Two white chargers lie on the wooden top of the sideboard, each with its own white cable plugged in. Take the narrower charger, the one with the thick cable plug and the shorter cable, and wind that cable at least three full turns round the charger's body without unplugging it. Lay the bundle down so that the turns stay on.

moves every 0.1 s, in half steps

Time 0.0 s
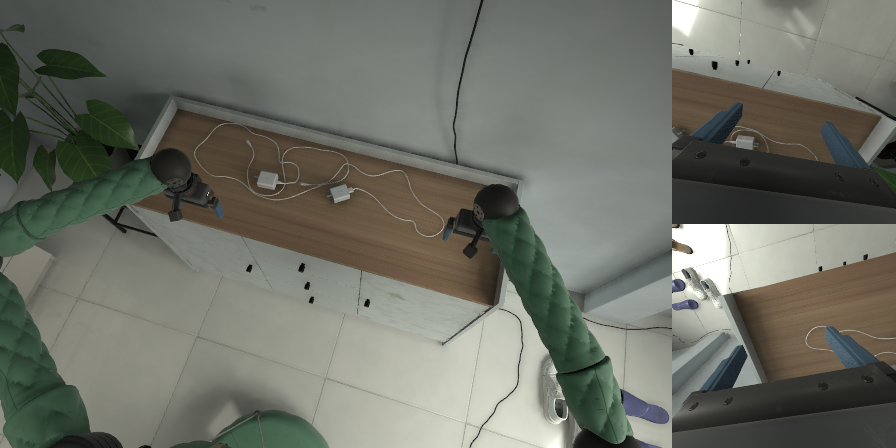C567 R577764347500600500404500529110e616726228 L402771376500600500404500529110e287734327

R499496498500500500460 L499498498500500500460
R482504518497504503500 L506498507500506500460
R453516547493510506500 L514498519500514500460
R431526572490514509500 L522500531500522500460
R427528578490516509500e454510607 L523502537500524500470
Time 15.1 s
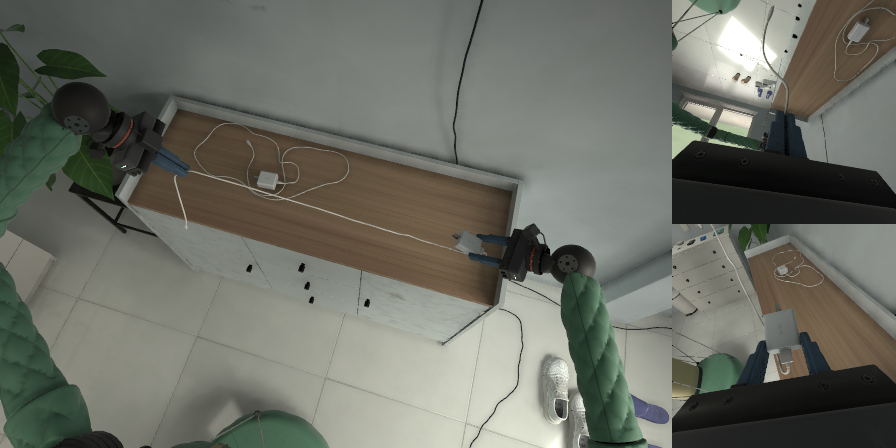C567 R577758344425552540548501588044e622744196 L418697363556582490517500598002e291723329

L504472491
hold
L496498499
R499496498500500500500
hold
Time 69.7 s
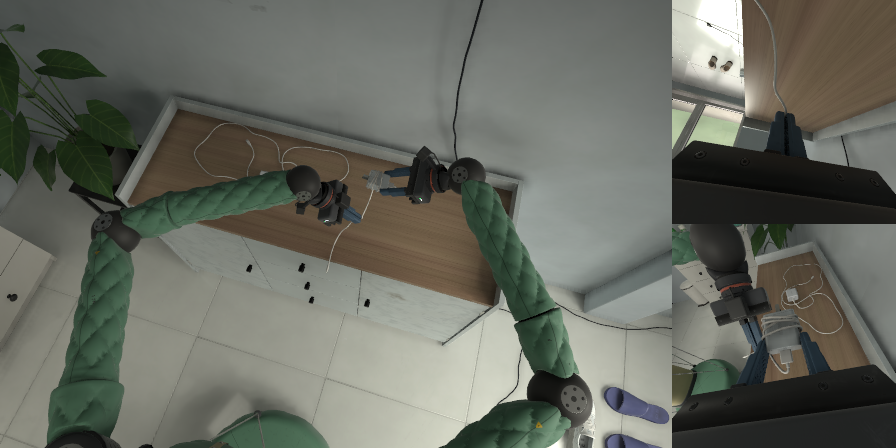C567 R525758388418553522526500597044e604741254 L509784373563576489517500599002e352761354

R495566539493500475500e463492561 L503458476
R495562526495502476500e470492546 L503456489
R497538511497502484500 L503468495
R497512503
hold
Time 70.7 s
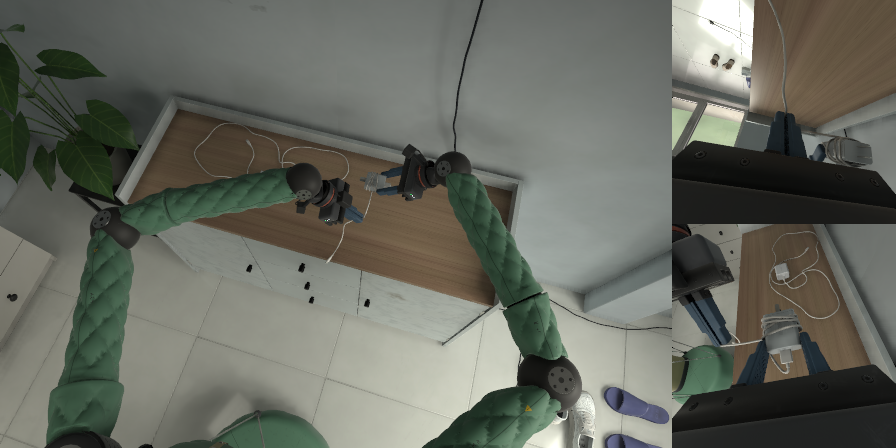C567 R524771394427566519526500597044e600738261 L510776370563577489517500598002e353757354

hold
hold
R526522517499500498500 L527516515501500504500
R554548534 L557538531502500508500
R569568543499500496500 L572558539501500510500e591512505
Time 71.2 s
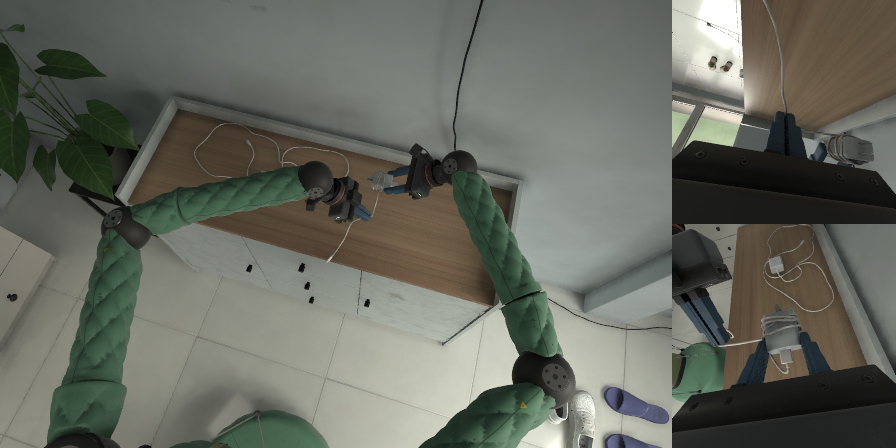C567 R531777398427566519525501597044e599741263 L517781374561579489518500598002e360758355

R566572539 L566564539503500510500
R556576534500502494500e469536542 L556568534503500510500
R548578528500502494500e468536541 L548574528503500510500
R538586522500500494500e466542539 L538582522503500510500
R528590517501500496500e466552539 L528586517503500512500
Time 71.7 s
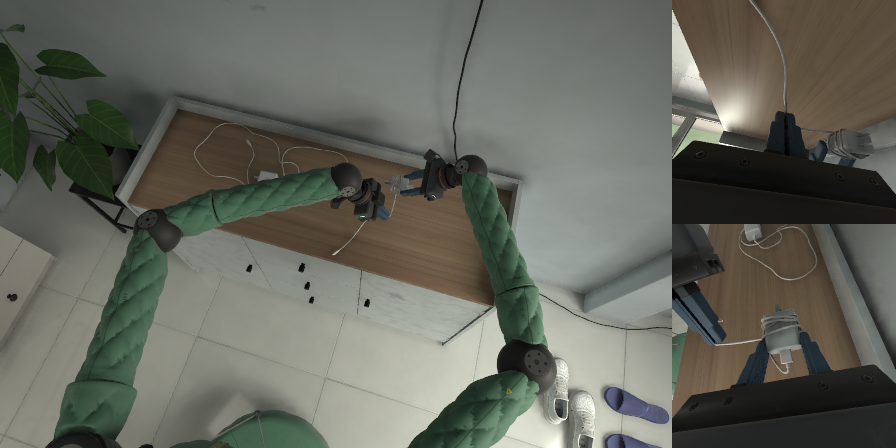C567 R544799407430569518525500597044e594749269 L530801383553584490518501598002e378762355

R515574510501502496500e472544531 L515572510503498510500
R507554504499502496500e474534526 L507556504
R500532500e478524523 L499534498503500503500
R498518499 L498520499
L498508499501500502500
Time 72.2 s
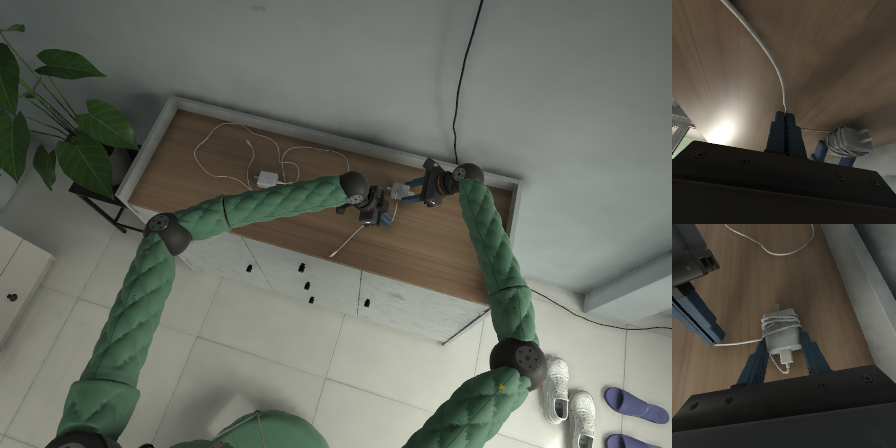C567 R546811408431570518526501597044e592754271 L532813384550586492517500598002e383765354

R500498500
hold
hold
hold
hold
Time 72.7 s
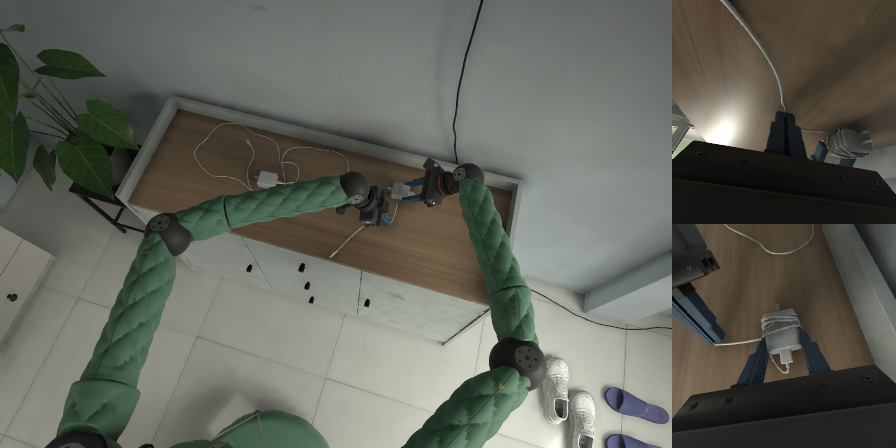C567 R546811408431570518526501597044e591754271 L532813384549587491517500599002e383766354

hold
hold
hold
hold
hold
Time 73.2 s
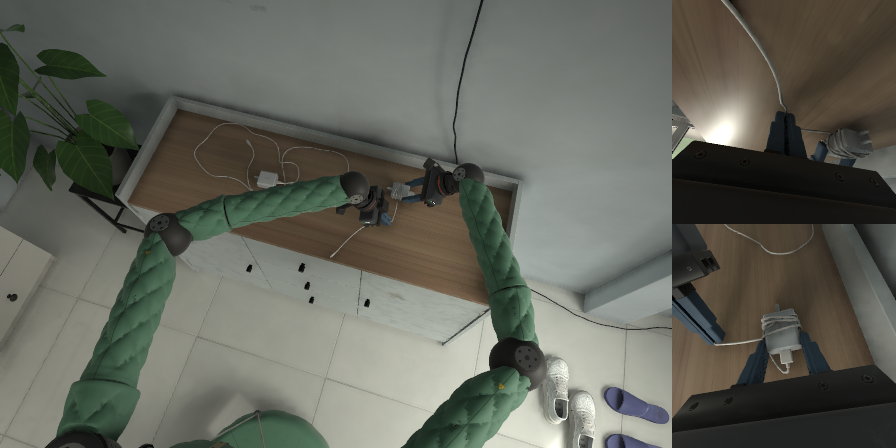C567 R546811408431570518526501597044e591754271 L532813384549587491517500599002e383766354

hold
R498496499502500499510 L498496499500500500518
R498496499502500499507
hold
hold
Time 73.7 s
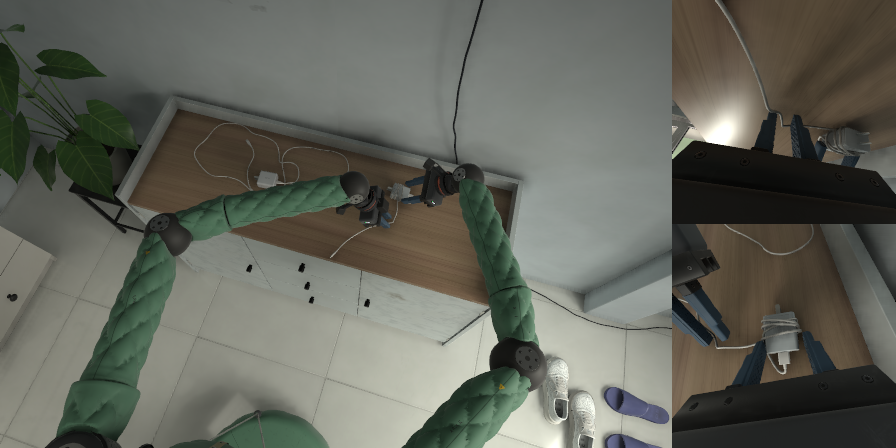C567 R546811408431570518526500597051e592754271 L532813384549587491517500599020e383766354

hold
hold
R501492498 L496492499
R509484495 L489482499
R521470492 L482466501
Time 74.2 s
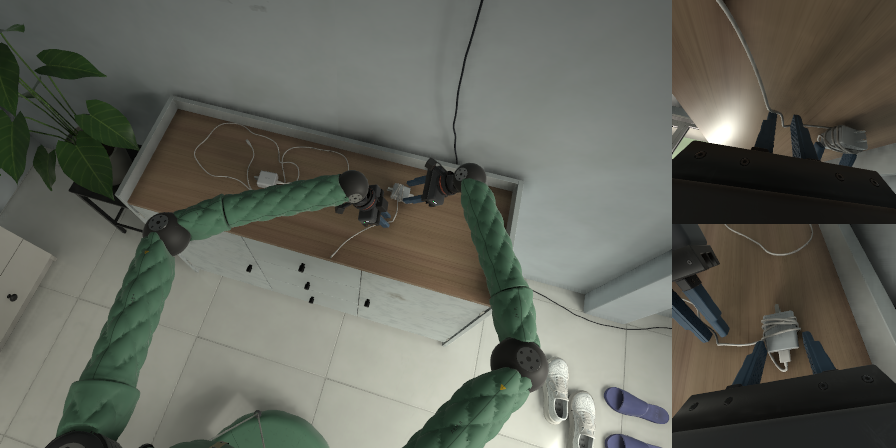C567 R548809408431570519526500597051e592754271 L531811384549587491517500599020e382765354

R532454489 L473446502
R538440487 L470432503e487472506
R538432487 L470426505
R534426488 L472426504
R526426490e493476512 L477428500
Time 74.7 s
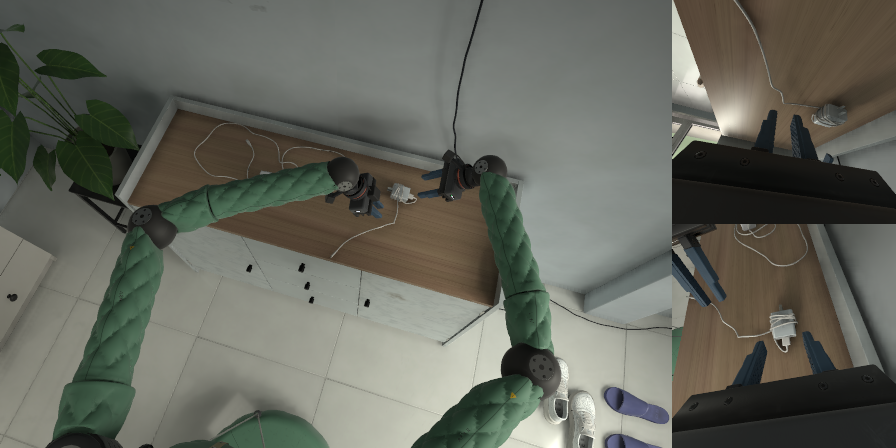C567 R557794405431570519526500597051e595748267 L524795385549587492517500599020e376757355

R524424491e492468517 L478426504
R521422492e491470513 L482426501
R517432493 L484434501
R509456495 L491456498
hold
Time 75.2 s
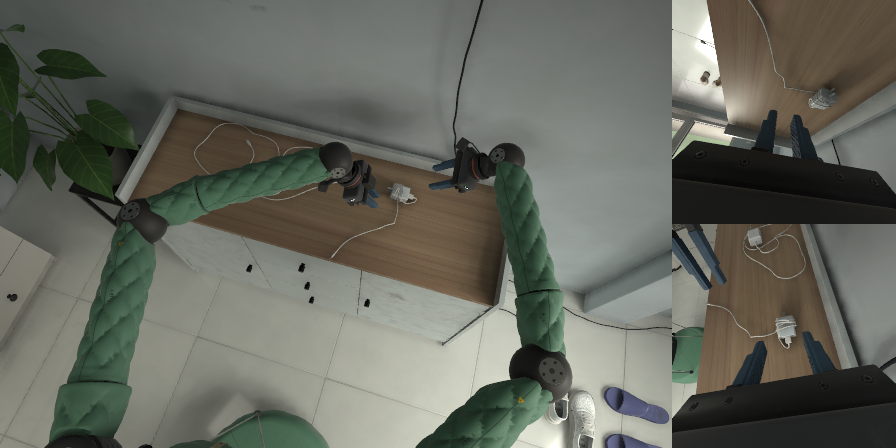C567 R562780403432570519526500597051e597740266 L521781386549587491517500599020e373750356

hold
L498496501
hold
hold
R497492497 L497494497
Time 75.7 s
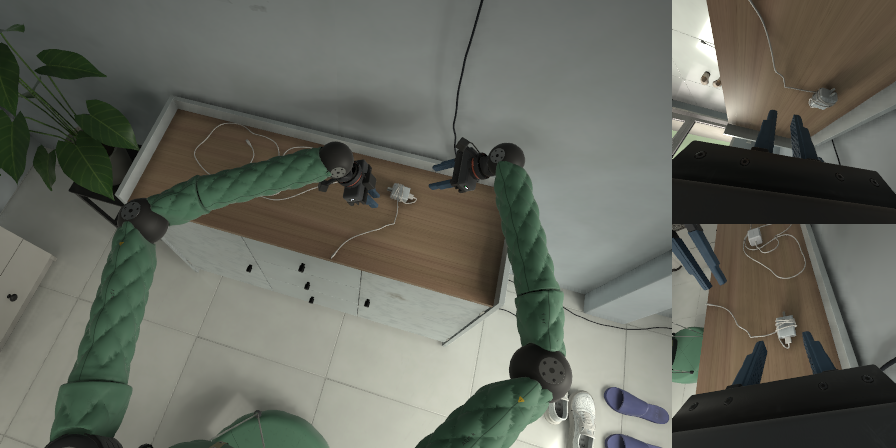C567 R562780404431570518526500597051e597740266 L521781386549587491517500599020e373750356

hold
hold
hold
hold
hold
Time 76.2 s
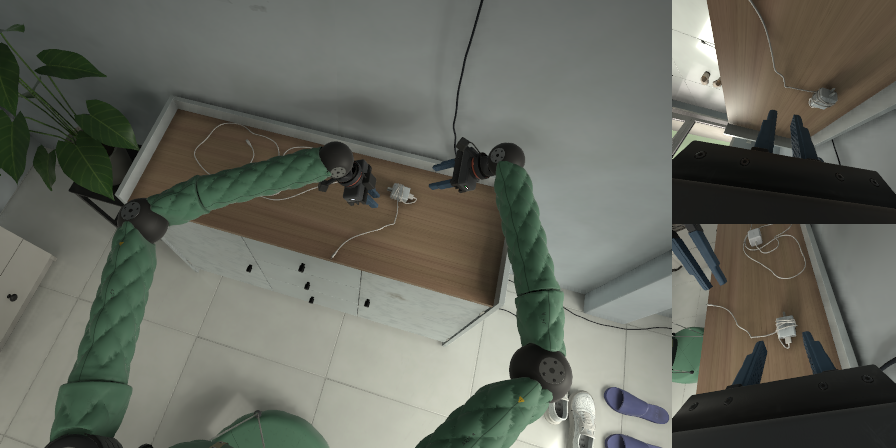C567 R562779404431570518526500597051e597740266 L521781386549587491517500599020e373750356

hold
hold
hold
hold
hold
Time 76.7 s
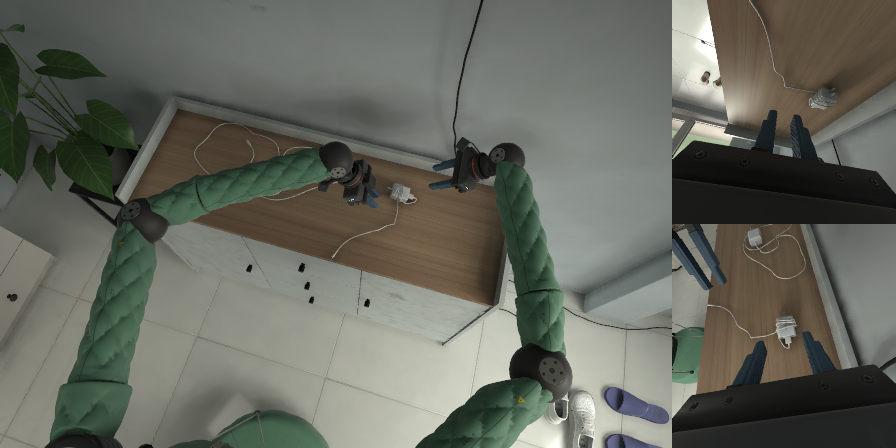C567 R562779404431570518526500597051e597740266 L521781386549587491517500599020e373750356

hold
hold
hold
hold
hold
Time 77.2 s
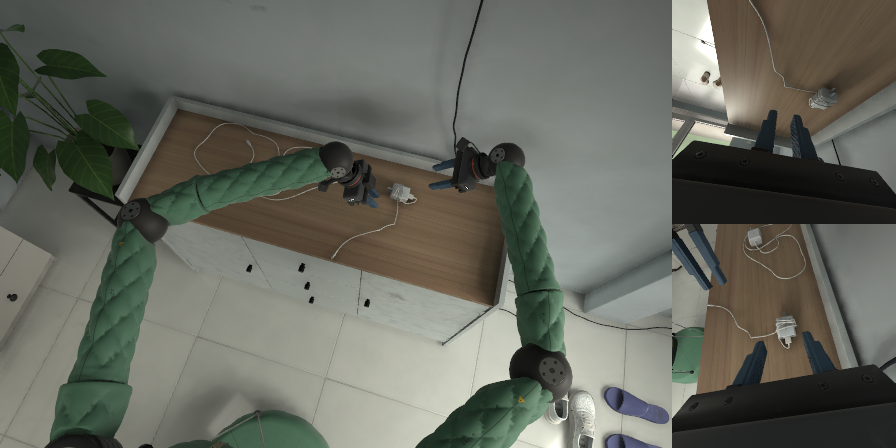C567 R562779404431570518526500597051e597740266 L521781386549587491517500599020e373750356

hold
hold
hold
hold
hold
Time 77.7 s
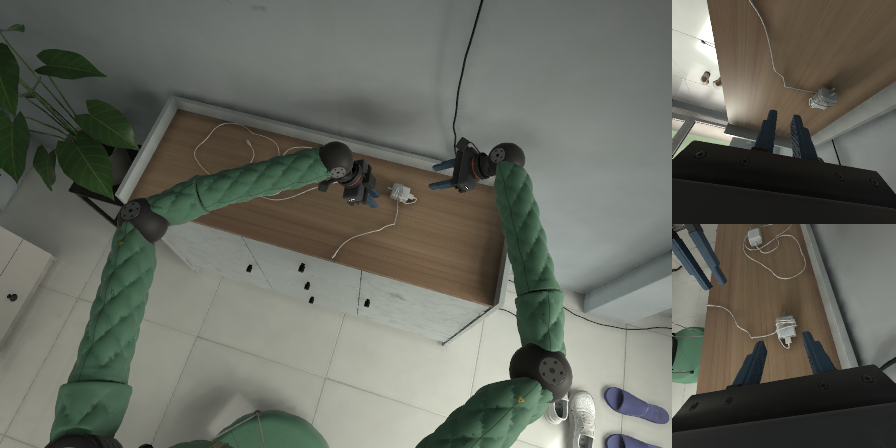C567 R562779404431570518526500597051e597740266 L521781386549587491517500599020e373750356

hold
hold
hold
hold
hold
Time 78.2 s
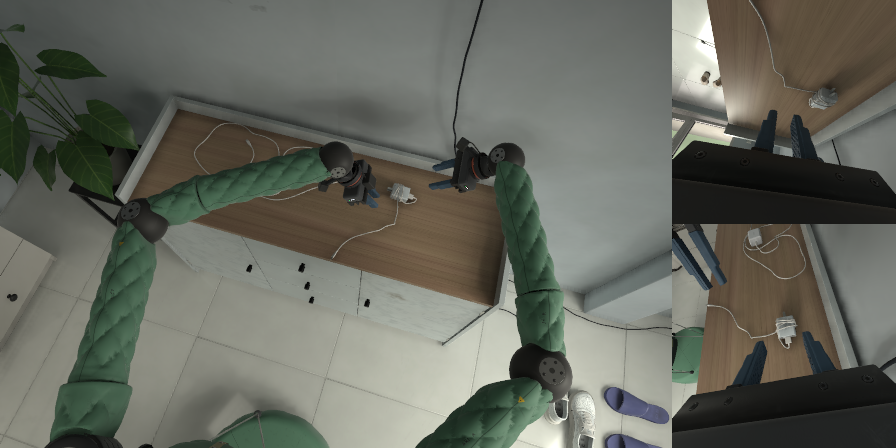C567 R562779404431570518526500597051e597740266 L521781386549587491517500599020e373750356

hold
hold
hold
hold
hold
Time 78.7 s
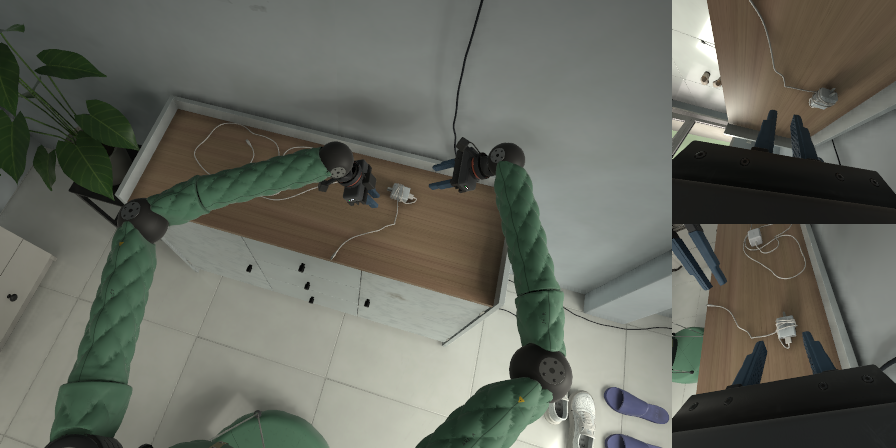C567 R562779404431570518526500597051e597740266 L521781386549587491517500599020e373750356

done
